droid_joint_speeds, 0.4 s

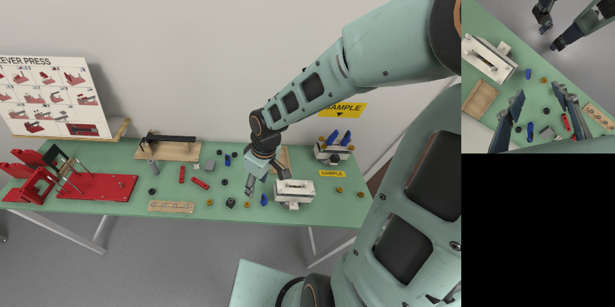R joints -3 16 29 131 -14 35 -25, 336 170 145, 1 0 -100, -92 38 -1, 66. Torso joints 430. Base. Camera -7 157 711, 61 18 -77, 29 -96 0

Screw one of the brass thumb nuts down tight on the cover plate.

[-0.24, 0.40, -0.09, 0.03, -0.50, -0.33, -0.24, 0.52, 0.000, 0.000, 0.000, 0.000]
